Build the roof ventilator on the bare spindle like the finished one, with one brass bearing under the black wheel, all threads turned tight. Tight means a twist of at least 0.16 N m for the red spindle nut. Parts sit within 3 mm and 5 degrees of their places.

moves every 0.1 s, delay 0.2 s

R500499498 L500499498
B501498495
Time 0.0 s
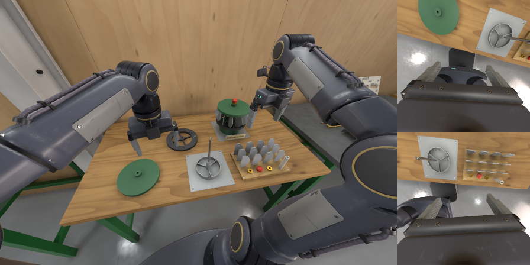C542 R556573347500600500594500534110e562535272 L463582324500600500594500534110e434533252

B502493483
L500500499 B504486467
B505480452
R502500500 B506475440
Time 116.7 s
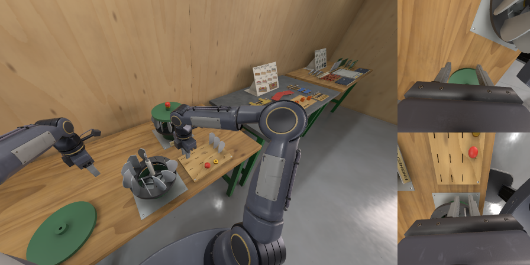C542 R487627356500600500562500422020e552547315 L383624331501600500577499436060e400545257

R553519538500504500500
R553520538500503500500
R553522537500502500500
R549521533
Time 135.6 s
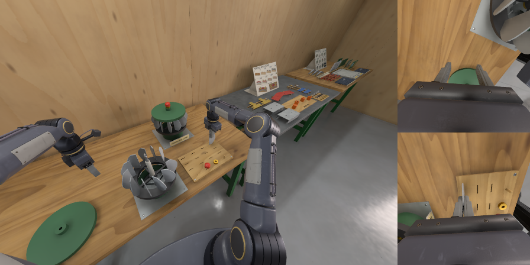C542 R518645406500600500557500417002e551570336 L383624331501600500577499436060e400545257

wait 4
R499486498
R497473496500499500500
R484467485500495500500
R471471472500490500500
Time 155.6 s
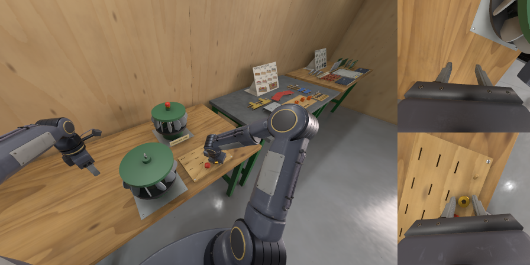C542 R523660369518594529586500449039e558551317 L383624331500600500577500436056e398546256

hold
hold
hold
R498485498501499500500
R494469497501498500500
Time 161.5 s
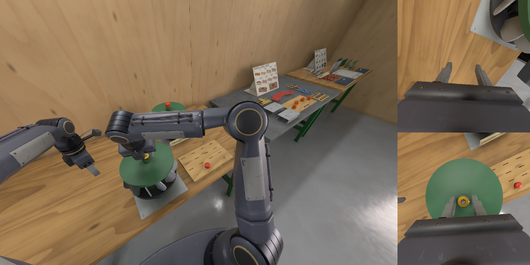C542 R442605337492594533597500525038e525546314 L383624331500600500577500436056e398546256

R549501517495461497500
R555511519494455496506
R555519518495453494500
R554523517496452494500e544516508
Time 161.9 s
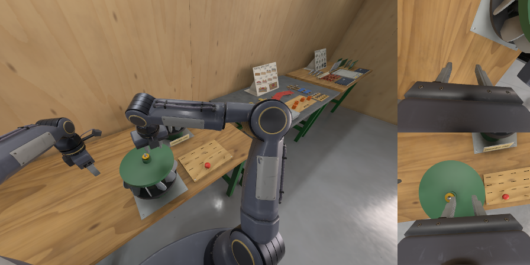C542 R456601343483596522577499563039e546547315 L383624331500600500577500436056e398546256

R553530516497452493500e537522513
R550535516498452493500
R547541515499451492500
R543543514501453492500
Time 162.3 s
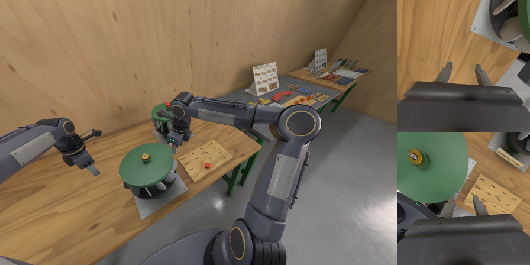C542 R478612350482598504520499598045e563555319 L383624331500600500577500436056e398546256

R541546514502453493500e520529517
R541547514503454493500e520531515
R539547514504455494500e520530512
R536545513505457495500e519527508
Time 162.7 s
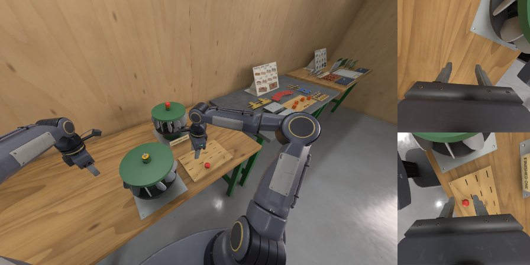C542 R496631356492600496454500589045e572566325 L383624331500600500577500436056e398546256

R525539509504469497500e514522506
R513529504502483498500e507515505
R505515501501493499500e502508504
R502505500
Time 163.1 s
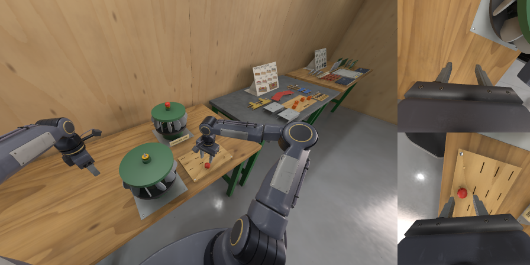C542 R508648361500600499416500554045e578575328 L383624331500600500577500436056e398546256

hold
hold
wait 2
R499499498
hold
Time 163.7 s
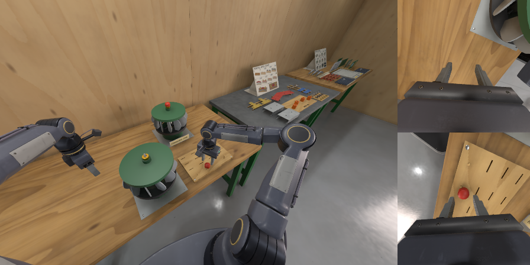C542 R509651361500600500414500551045e578576328 L383624331500600500577500436056e398546256

R499499499
hold
hold
hold
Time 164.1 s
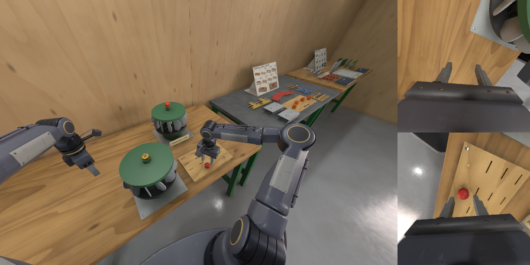C542 R509651361500600500414500551045e578576328 L383624331500600500577500436056e398546256

R501509498500498500500
R502519498500496500500
R501524498
R501520499
R500513499
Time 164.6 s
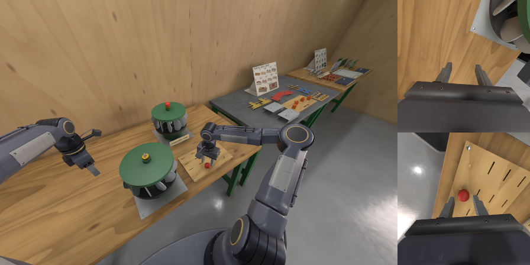C542 R509656361500600500412501548045e578579330 L383624331500600500577500436056e398546256

hold
hold
R500499499501500500460
R500499499501500500460
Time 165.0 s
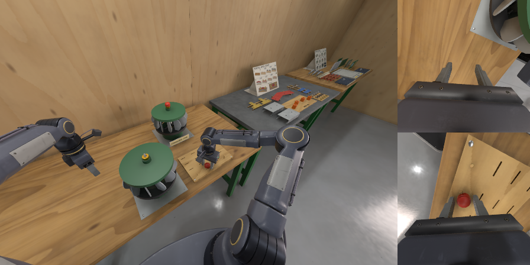C542 R509661361500600500412500548045e578580331 L383624331500600500577500436056e398546256

R500499499500500500460
R500499499500500500460
R500499499500500500490
R500499499500500500490
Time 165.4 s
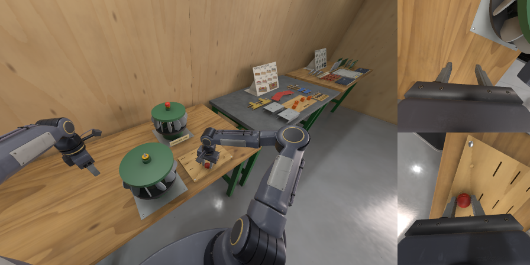C542 R509661361500600500412500548033e578580331 L383624331500600500577500436056e398546256

R501499499500500500490
hold
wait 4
R499486499e501497498
R497471499500498500500e500491495
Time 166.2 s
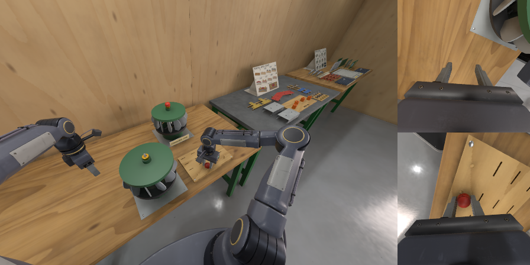C542 R509661361500600500412500548033e578580330 L383624331500600500577500436056e398546256

R489456495500490500500e494484495
R479451491500482500500e487484499
R469447488500474500500e479486504
R464451486500469500500e474490508
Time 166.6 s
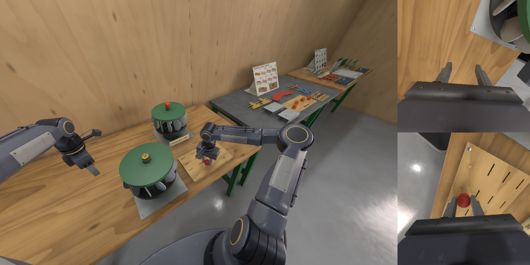C542 R506648360500600500408500540033e576575329 L383624331500600500577500436056e398546256

R461451485500467500500e470492510
R461451484500467500500e466493511
R461453484500467500500e463494511
R459454483500466500500e458488506
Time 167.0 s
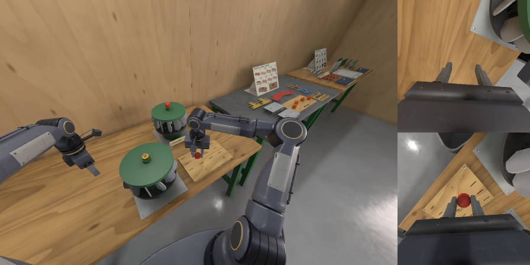C542 R491627355500600501400500497033e565570332 L383624331500600500577500436056e398546256

R457458482500466500500e455481499
R454461481500466500500e451481496
R450468480500466500500e447491500
R446475479500465500500e442501503
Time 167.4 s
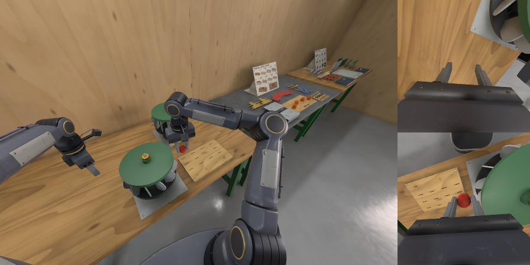C542 R474609348500600500414500450033e546564333 L383624331500600500577500436056e398546256

R443482479500466500500e438506502
R446488479500469500500e441507497
R459497483500476500500e456507496
R476505490501485501500e476507499
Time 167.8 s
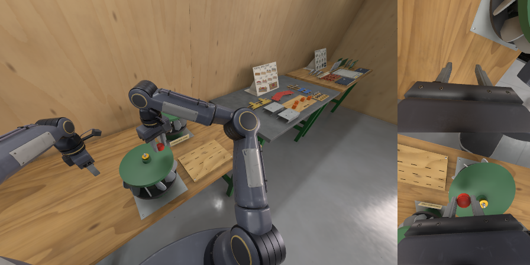C542 R451599340501600500447500415033e521565333 L383624331500600500577500436056e398546256

R490506496500493501500
R498502498
hold
hold
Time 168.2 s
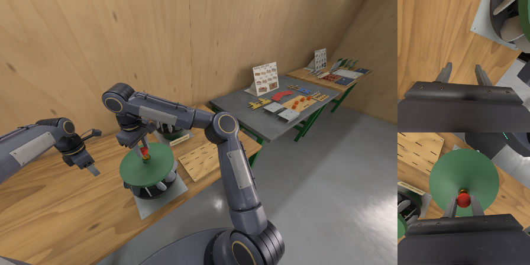C542 R441600336501600500465500406033e515567333 L383624331500600500577500436056e398546256

hold
hold
R503500500
hold
hold
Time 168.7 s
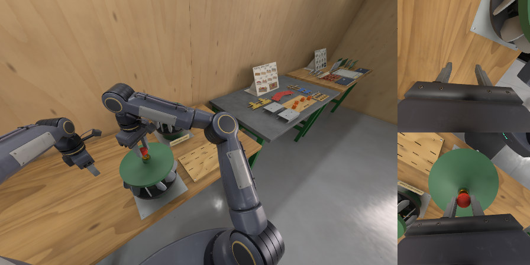C542 R442600336501600500465500406033e515567333 L383624331500600500577500436056e398546256

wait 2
R501501498501500501500
R501504498501500502500
R502505499
R502505499500500501500
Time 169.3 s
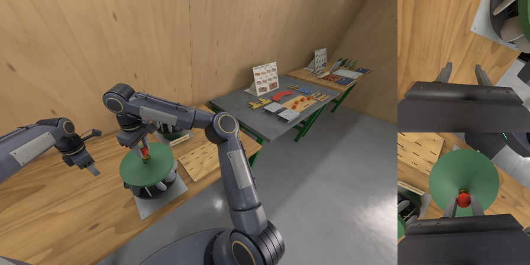C542 R442601336500600501465501406033e517567333 L383624331500600500577500436056e398546256

R501505499
R501505499
R501506499
hold
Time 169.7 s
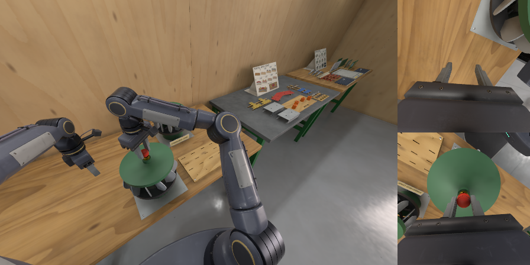C542 R442603336499600501465500406033e518568334 L383624331500600500577500436056e398546256

R501499499
hold
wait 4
R501499498500504500500
R501499499499524499500
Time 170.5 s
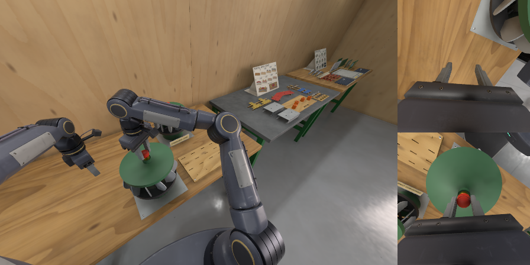C542 R442604336499600501465500406033e518568334 L383624331500600500577500436056e398546256

R501499499499546499500e500485489
R501499499499559499500
R501499499500561500500
R502499499500560500500
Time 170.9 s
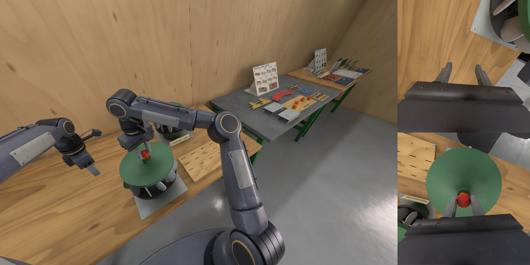C542 R442604336500600500428500431033e518563331 L383624331500600500577500436056e398546256

R502499499500561500500
R502499499500560500500
R502499499500560500500e500492492
R502499499500560500500
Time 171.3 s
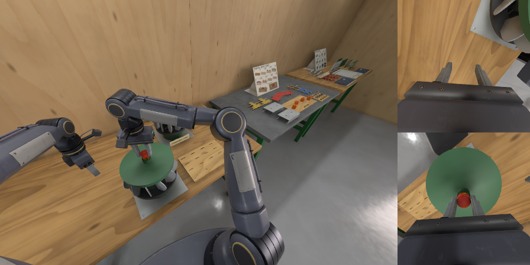C542 R442604336500600500401500510033e519558326 L383624331500600500577500436056e398546256

R502499499500561500500
R502499499500561500500
R503499499500561500500
R503499499500562500500e499492491
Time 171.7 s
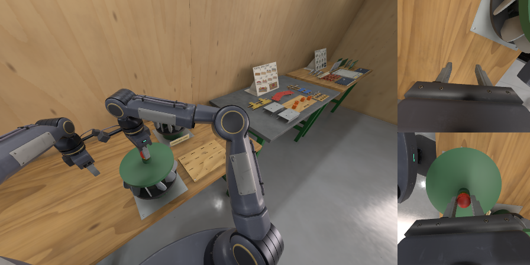C542 R442604336500600500443500582033e518554322 L383624331500600500577500436056e398546256

R503499499500561500500
R503499499500560500500
R503499498500562500500
R503499498500561500500
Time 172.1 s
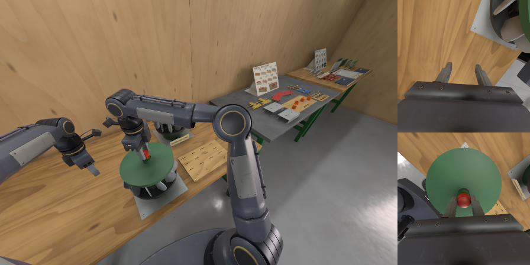C542 R442604336500600500527500596033e518550317 L383624331500600500577500436056e398546256

R503499498500560500500e497495492
R503499498500561500500
R503499498500560500500
R502499498500561500500
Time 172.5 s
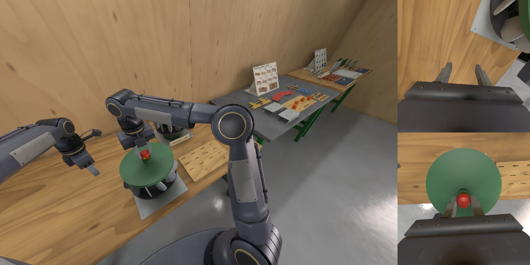C542 R442604336500600500591500541033e517547313 L383624331500600500577500436056e398546256

R502499498500561500500
R502499498500561500500
R502499498500561500500
R502499498500561500500e496496492
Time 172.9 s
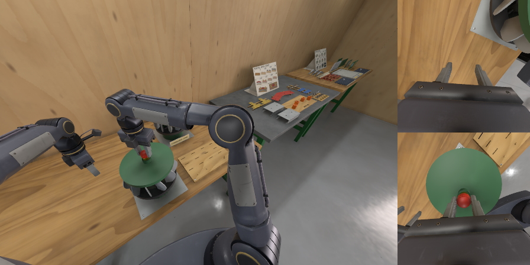C542 R442604336500600500590500457033e515544308 L383624331500600500577500436056e398546256

R502499498500561500500
R502499498500562500500
R501499498500557500500
R501499498500536500500
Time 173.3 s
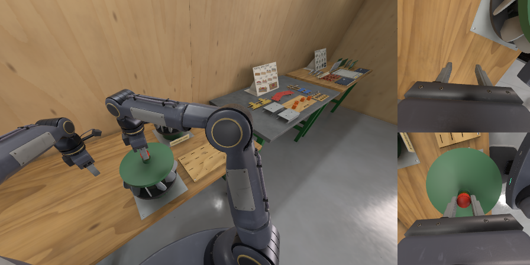C542 R442605336500600500524500403033e513542303 L383624331500600500577500436056e398546256

hold
R501499499500502500500
hold
R501499499500500500510
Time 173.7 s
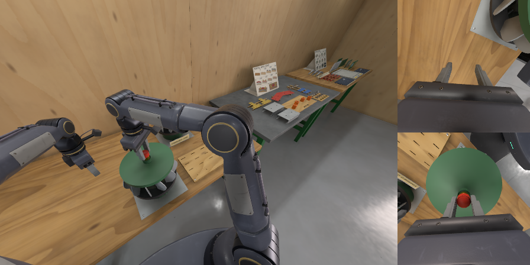C542 R442605336500600500481500402033e512542302 L383624331500600500577500436056e398546256

R501499499500500500508
hold
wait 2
R502500499
R502500499500496500500
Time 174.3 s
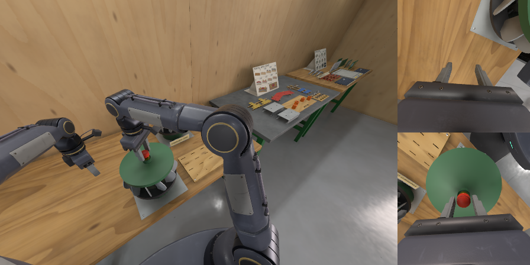C542 R442604336500600500481500402041e512542302 L383624331500600500577500436056e398546256

R502499499500477501500
R501499500500455500500
R501500500500444500500
R501500500500442500500e505506514
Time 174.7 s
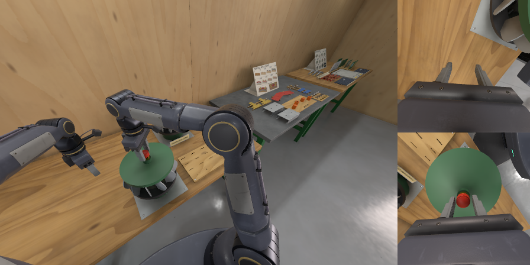C542 R442604336500600500514500401041e513542303 L383624331500600500577500436056e398546256

R502499499500440500500
R502499499500441500500
R501500499500442500500
R501500499500440500500
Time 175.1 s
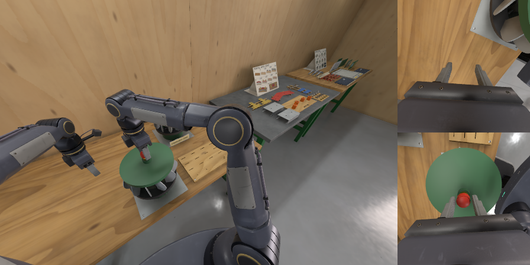C542 R442605336500600500583500443041e515544308 L383624331500600500577500436056e398546256

R501500499500442500500
R501499499500442500500e503509514
R501499500500442500500
R502499500500442500500
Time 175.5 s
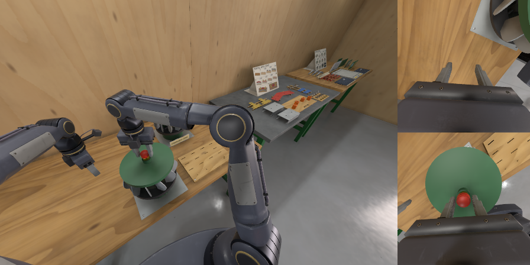C542 R442605336500600500597500526041e517547313 L383624331500600500577500436056e398546256

R502500499500441499500
R501500499500440499500
R500499499500442500500
R501499499500441500500e502510513
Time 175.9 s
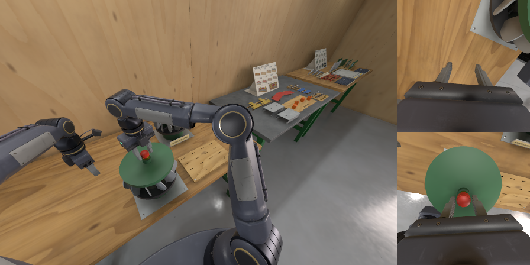C542 R442605336500600500546500589041e518550317 L383624331500600500577500436056e398546256

R502500499500441500500
R502500500500441500500
R501499499500442500500
R501499499500442500500
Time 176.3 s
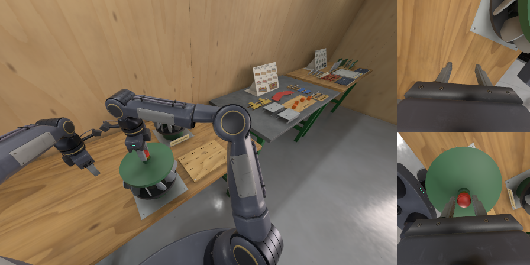C542 R442605336500600500463500593041e519553322 L383624331500600500577500436056e398546256

R501499499500440500500e499512512
R501500499500440500500
R501500499500442500500
R501499499500441500500
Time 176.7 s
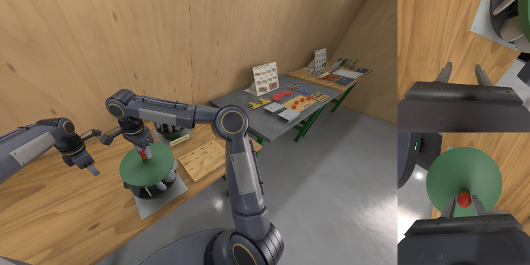C542 R442605336500600500406500535041e519557326 L383624331500600500577500436056e398546256

R501499499500441500500e498512511
R501499500500444500460
R501500500500464500500
hold
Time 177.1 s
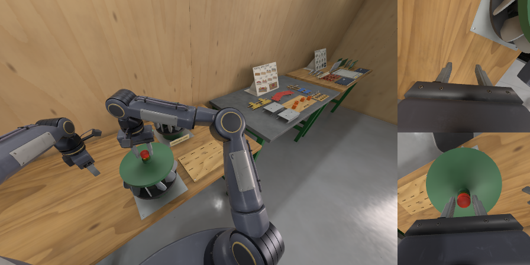C542 R442605336500600500411500454041e518562330 L383624331500600500577500436056e398546256

R502500499500498500500
hold
hold
R502500499500524500500
R502500499500547500500
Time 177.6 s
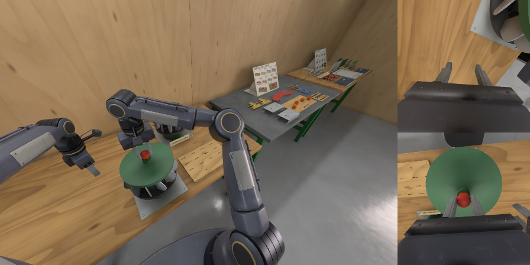C542 R442605336500600500417500444033e518562330 L383624331500600500577500436056e398546256

R502500499500559500500e501492492
R502500499500560500500
R502500499500559500500
R502500499500560500500
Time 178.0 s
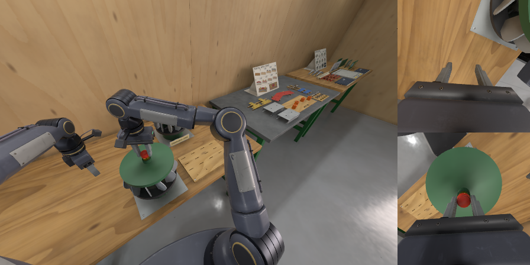C542 R442604336500600500401500513033e519559327 L383624331500600500577500436056e398546256

R502500499500560500500e500491492
R502500499501560500500
R502500499501559500500
R502500499500560500500
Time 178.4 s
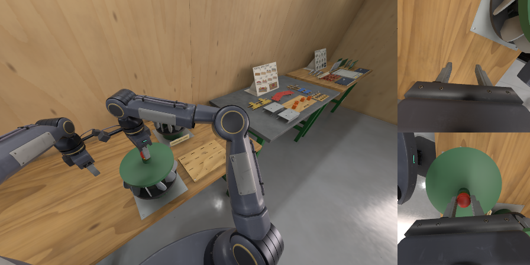C542 R442605336500600500444500583033e519554323 L383624331500600500577500436056e398546256

R502500499500559500500e499493491
R502500499500560500500
R502500499500561500500
R502500499500560500500
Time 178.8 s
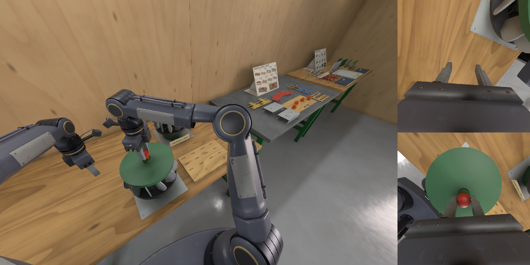C542 R442605336500600500525500597033e518551318 L383624331500600500577500436056e398546256

R502500498500559500500
R502500498500560500500e497495491
R502500498500561500500
R502500498500559500500
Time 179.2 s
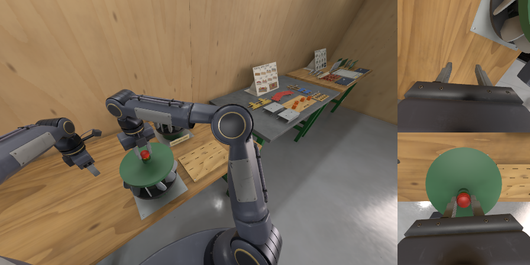C542 R442605336500600500589500545033e517547314 L383624331500600500577500436056e398546256

R502500498500560500500
R502500498500559500500
R502500498500560500500
R502500498500560500500e496496492
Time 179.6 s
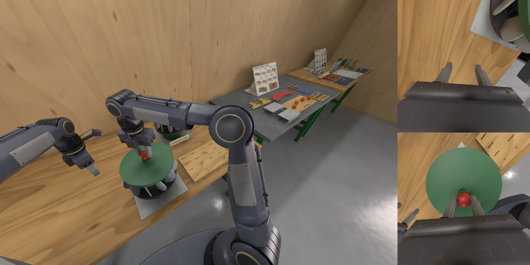C542 R442605336500600500593500463033e516545309 L383624331500600500577500436056e398546256

R502500498500560500500
R502500498500560500500
R502500499500560500500
R502500499500556500500
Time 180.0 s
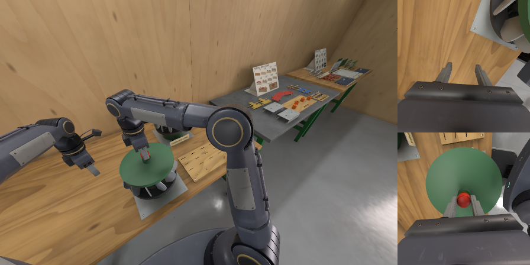C542 R442605336500600500534500406033e514543305 L383624331500600500577500436056e398546256

R502500499500536500500
hold
hold
hold
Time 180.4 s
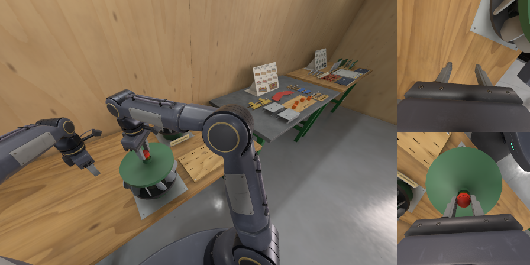C542 R442605336500600500482500402033e513542302 L383624331500600500577500436056e398546256

R502500499500501500510
R502500499500501500508
R502500499500500500500
hold
R501499499
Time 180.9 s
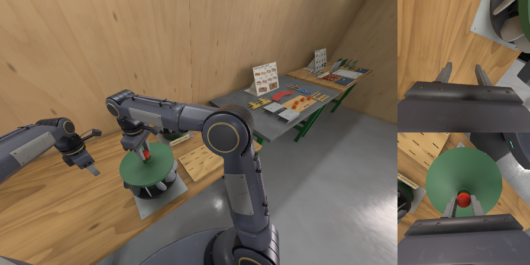C542 R442605336500600500481500402043e512542302 L383624331500600500577500436056e398546256

hold
R501499499500487500500
R501499499500465500500
R501499499500447500500
